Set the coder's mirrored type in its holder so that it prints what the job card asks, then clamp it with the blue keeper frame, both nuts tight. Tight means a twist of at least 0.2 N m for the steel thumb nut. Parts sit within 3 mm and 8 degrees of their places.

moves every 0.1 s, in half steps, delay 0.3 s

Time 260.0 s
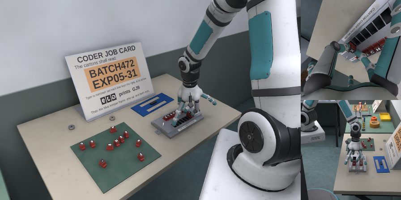C533 R554636443518598508452501588085t500483647i612464629m511514649r431595629l388464629e559493379

R497498496
hold
hold
R500500500
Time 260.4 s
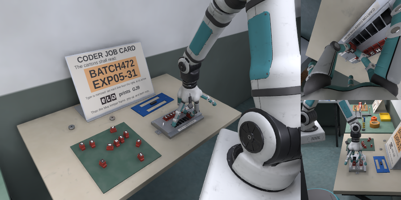C533 R553636443518598508452501588085t500483647i612464629m511514649r431595629l388464629e559493379

hold
R500502500
R500502500
R500502500
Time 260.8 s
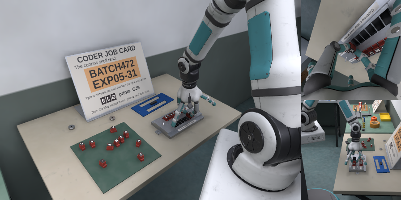C533 R553637443518598508452501588085t500483647i612464629m511514649r431595629l388464629e559494379

hold
Rt500501499m497498499
hold
Rm496498499
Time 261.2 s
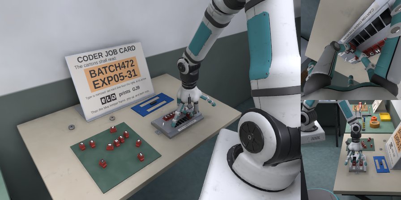C533 R553637443518598508452501588085t500483647i612464629m511514648r431595629l388464629e558494380

Rm496498498
R503500499498500504500m497497498
R504502500498500508500t500502499
R507506499497500514500m499495498
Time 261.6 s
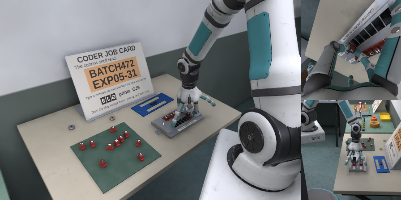C533 R553637443518598508452501588084t500483647i612464629m508514648r431595629l388464629e558494380

R509506500497498521500m500495498
R509506500497498523500
R509506500498500521500
R507504499497500514500
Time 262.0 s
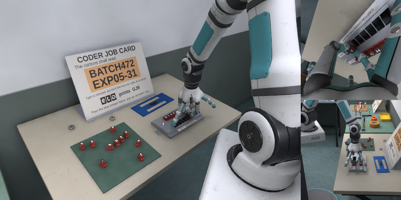C533 R554638444508599506452498587084t500483647i612464629m509513648r431595629l388464629e561494381

hold
hold
Rm498498499
hold
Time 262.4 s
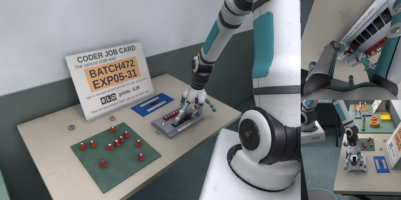C533 R555639444497600505452495587084t500483647i612464629m509513648r431595629l388464629e565494382

Rt500501500
Rt500498500m501501500
hold
Rm501501500
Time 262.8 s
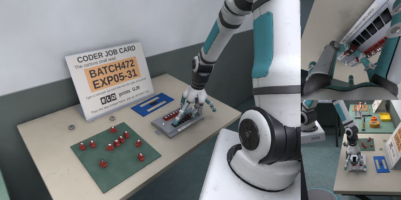C533 R555639444497600505452495587084t500483647i612464629m509513648r431595629l388464629e565494382

Rt500498500m501501500
hold
Rt500498500m502501501
Rt500498500
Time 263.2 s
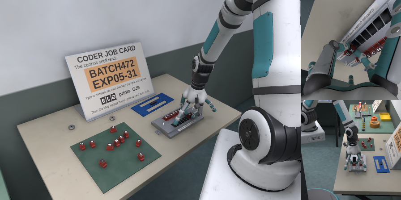C533 R555639444497600505452495587086t500481646i612464629m510514648r431595629l388464629e565494382

Rm502501501
Rt500498500m502502501
Rt500498500
hold
Rm501502501
hold
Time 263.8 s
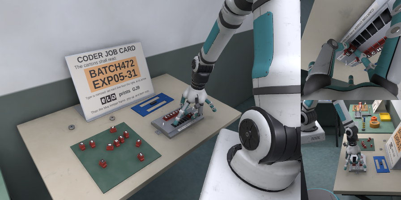C533 R555639444497600505452495587089t500478646i612464629m510515648r431595629l388464629e565494382

R500496500
R496476498500498500500
R487456496500494500500m500500499
R456462485500482500500m501501500
R423482475501466498500
R399496470499456497500m501501500
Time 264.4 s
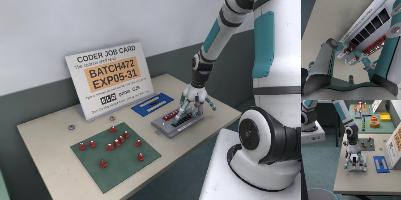C533 R554635443497600505450495586090t500478646i612464629m511516649r431595629l388464629e565492378

R391498468499454497500m501501500
R387500467499452497500m501501500
R387500467498452499500
R387500467498452499500m501501500
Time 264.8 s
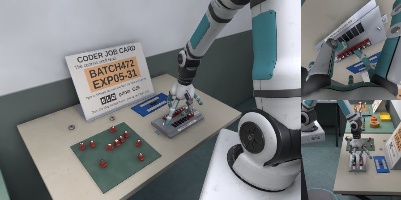C533 R534633438498600504427496568091t500478646i612464629m512517648r431595629l388464629e557491374

R389500468498452499500
R389500468498450499500
R389500468498450499500
R387500467497452501500
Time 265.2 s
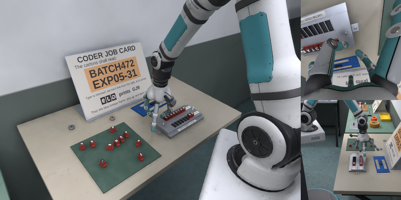C533 R509633431499600503407498538092t500478646i612464629m513518649r431595629l388464629e546493373

R390500466497452501500m500500499
R397502469499454502500
R409506473499460502500m500499499
R436516480498472499500m499499499
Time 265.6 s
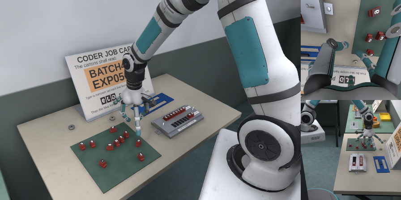C533 R485633423500600501400500501092t500478646i612464629m513518648r431595629l388464629e535498372

R463522489500484500500
R485514495499492502500
hold
hold
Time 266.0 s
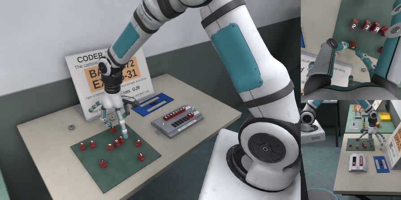C533 R469637419501600500402501479091t500478646i612464629m512517647r431595629l388464629e526503372

hold
hold
R504500502
hold
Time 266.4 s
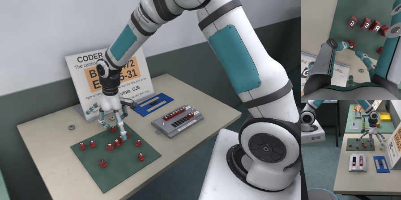C533 R469637419500600500402500478091t500478646i612464629m512517647r431595629l388464629e525503373

hold
R502498501
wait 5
R501506498500498500500
R501514498500494500500
R503518499
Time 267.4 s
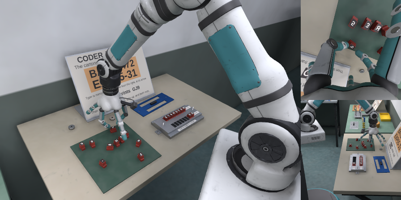C533 R469637419500600500402500478091t500478646i612464629m512517647r431595629l388464629e526503373

R503518499
R503512499
R502506501
hold
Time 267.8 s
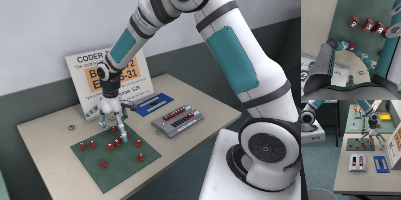C533 R469641419500600500403500476091t500478646i612464629m512517647r431595629l388464629e524505374

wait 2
Rt500502500m499498500
hold
Rt500503500
hold
Rt500503500m499499500
Rm499499500
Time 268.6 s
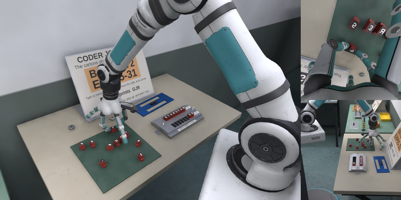C533 R469642419500600500403500476088t500480646i612464629m511515647r431595629l388464629e524506374

Rt500503500m499499500
Rm499499500
Rm499498500
Rt500501500
hold
Rt500502500
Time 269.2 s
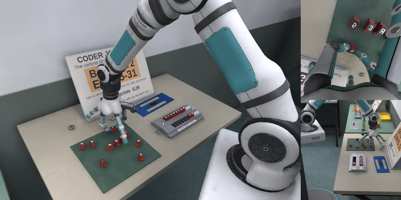C533 R469642419500600500403500476085t500483646i612464629m510515647r431595629l388464629e524506374

hold
Rm500498500
hold
R501500498
R501496498
R503476499
R506454501
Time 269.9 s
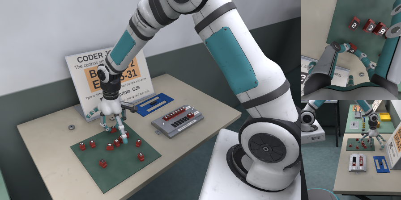C533 R469642419500600500403500476084t500484647i612464629m510514648r431595629l388464629e524506374

R522444504500510500500
R544450511501520498500
R573466520503534495500
R597482525504546493500
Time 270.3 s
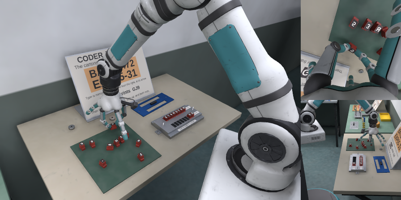C533 R471634419500600500402500478084t500484647i612464629m511514648r431595629l388464629e528501372

R610494530504552493500
R615498530504554493500
R616500531506554492500
R616500531506554492500
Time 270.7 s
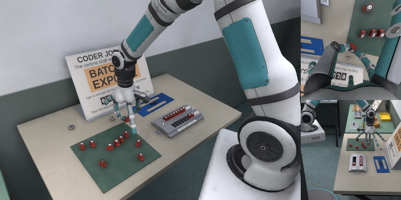C533 R490630425504600502401504509084t500484647i612464629m511514648r431595629l388464629e537496371

R616500531508554493500
R617500529508556493500
R617498529509556491500
R615500530511554492500
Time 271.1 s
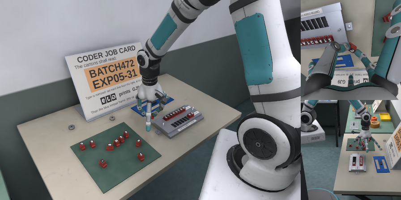C533 R515630431510599503413507549084t500484647i612464629m511514648r431595629l388464629e547493372

R608502529510550494500
R599504526510546494500
R573510518509534495500
R546514511506520496500
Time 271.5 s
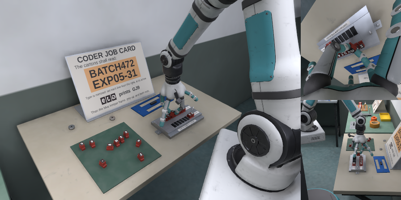C533 R539630438516599504439506579084t500484647i612464629m511514648r431595629l388464629e555491374

R521510506504510497500
hold
hold
R501498498
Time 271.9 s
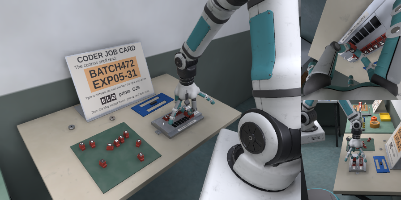C533 R551633441519598505455504589084t500484647i612464629m511514648r431595629l388464629e558492376

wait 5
R499498497
hold
hold
hold
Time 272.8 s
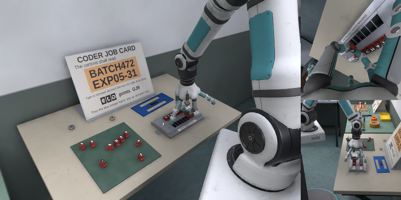C533 R551633441519598505455504589084t500484647i612464629m511514648r431595629l388464629e558492376

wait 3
R503500499502506501500
R503500499503510504500
R503504499
R501510498
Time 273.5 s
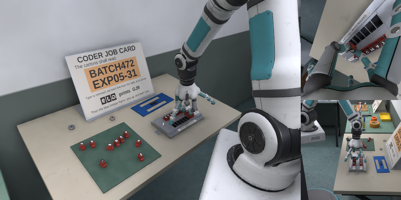C533 R551633441519598505457503590084t500484647i612464629m511514648r431595629l388464629e558492376

R501514498
R501512498
R501508498
R501506498
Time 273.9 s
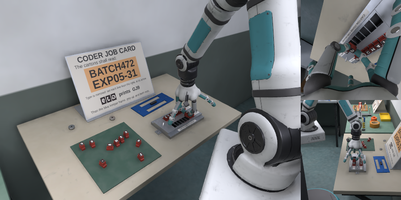C533 R551635440518598506459502591084t500484647i612464629m511514648r431595629l388464629e558493377

hold
R499500497
hold
R499498497
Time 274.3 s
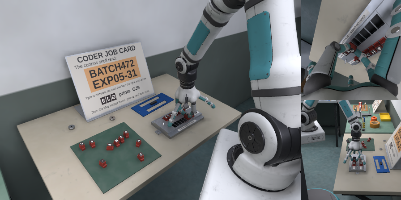C533 R551636440518598506459502591084t500484647i612464629m511514648r431595629l388464629e558493379

R498500499
hold
R499500502
hold
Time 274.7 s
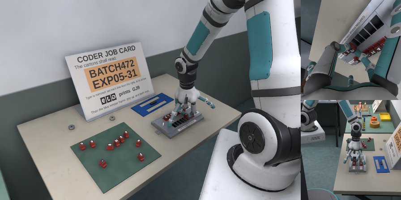C533 R550637440518598506459502591084t500484647i612464629m511514648r431595629l388464629e557493379

R500502500
hold
hold
hold
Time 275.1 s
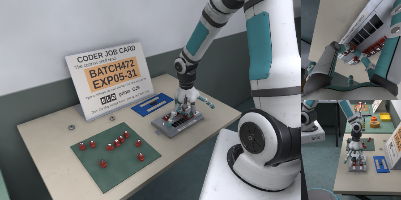C533 R550637441518598506459502591084t500484647i612464629m511514648r431595629l388464629e557494379

R503502499501500503500
R504504500498500508500
R507504499497500516500t500500499m498499499
R509506500496500522500t500499499m498499500
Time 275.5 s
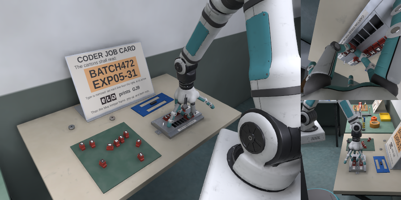C533 R550637441517598506459502591084t500484647i612464629m511514648r431595629l388464629e557494379

R511508501497498523500t500499499
R509506500497498521500m498499500
R504502500498500513500m498498499
R503502499499500506500t500502500m498497499
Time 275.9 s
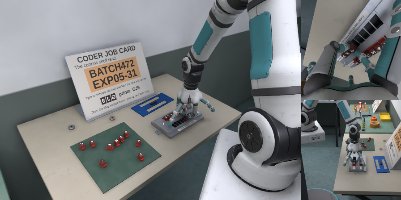C533 R551639441503600503458498591085t500483646i612464629m510514649r431595629l388464629e561494380

Rt500503500
Rm498498499
Rt500503500
hold
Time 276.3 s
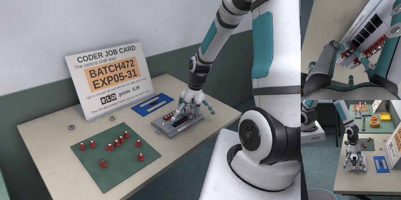C533 R552639441497600502458497591084t500483647i612464629m509513648r431595629l388464629e563494381

Rt500498500m500501500
Rm501502500
hold
Rt500498499
Rm502502501
hold
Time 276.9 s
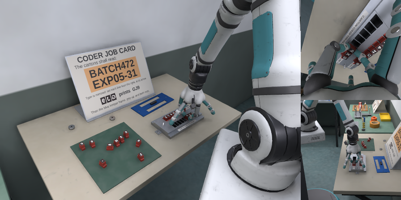C533 R552639441497600502458497591085t500483647i612464629m509514648r431595629l388464629e563494381

Rt500497500
Rt500496501
Rt500497501
hold
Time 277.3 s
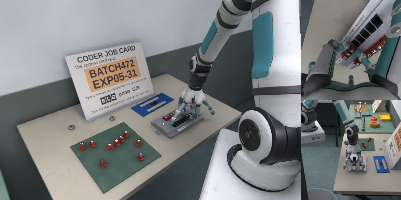C533 R552639441497600502458497591087t500480646i612464629m509514648r431595629l388464629e563494381

hold
R496474496
R487454491
R455462478m501501500
R420484463m501501500
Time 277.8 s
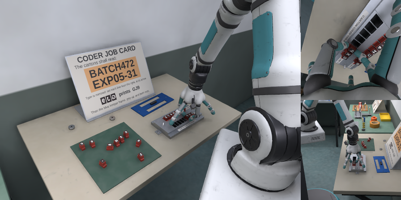C533 R552639441497600502458497591089t500477647i612464629m510515648r431595629l388464629e563493379

R397494456499502497500m502501500
R390498452
R389500450m501501500
R390500448m501501500
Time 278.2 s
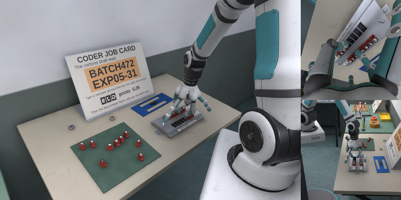C533 R539633435497600502459497591090t500477647i612464629m511516649r431595629l388464629e558490373

R389500450m501501500
R389500450497502501500m501501500
R389500450
R386500451
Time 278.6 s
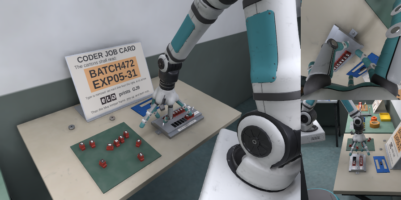C533 R515633424499600502459497591091t500477647i612464629m513517649r431595629l388464629e548491369

R387500449
R389500450497500501500
R391500450
R391500450
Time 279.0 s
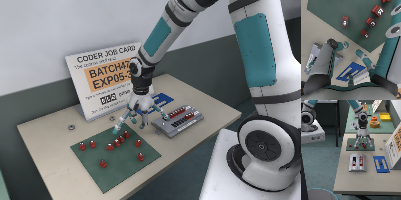C533 R488633412499600501460498592092t500477647i612464629m513518649r431595629l388464629e537493366

R396502453499502502500
R407506458
R433516469
R460522482
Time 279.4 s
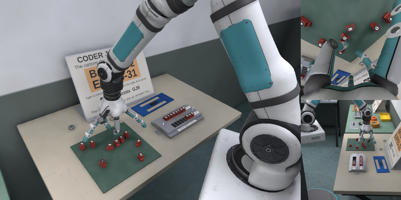C533 R467633403500600501460499592092t500477647i612464629m513518649r431595629l388464629e526499363

R485514495497500501500
R498502499
R502498501500500500500
hold
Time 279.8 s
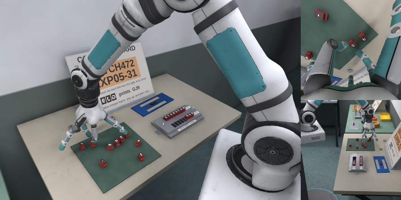C533 R453637397500600500461500592092t500477647i612464629m513518649r431595629l388464629e519504363

hold
hold
hold
R504498500
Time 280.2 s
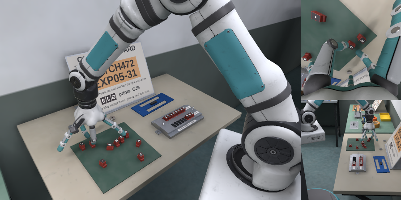C533 R453637397500600500461500592092t500477647i612464629m513518649r431595629l388464629e518504363

R505498503
hold
hold
hold
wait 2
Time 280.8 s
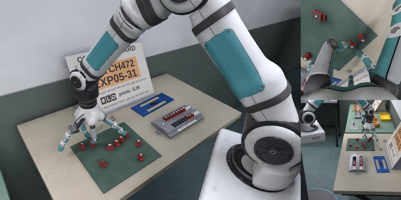C533 R454637397500600500461500592092t500477647i612464629m513518649r431595629l388464629e519504363

hold
R503506499499502502500
R503514499499506502500
R502518501
R502518501
R504512502
R502506501
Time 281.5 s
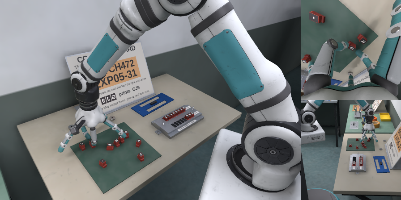C533 R453640397500600500464500593092t500477647i612464629m513518649r431595629l388464629e517505364

hold
R503500499
hold
hold
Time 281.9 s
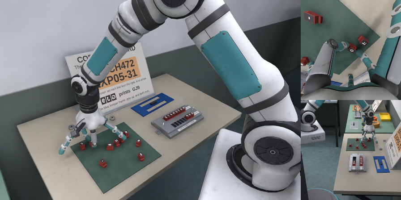C533 R453642397500600500464500593092t500477647i612464629m513518649r431595629l388464629e516506364

Rt500502500m499499500
hold
Rt500502500
Rt500503500m499499500
Rm499499500
Rt500503500m499499500
Rt500503500m499499500
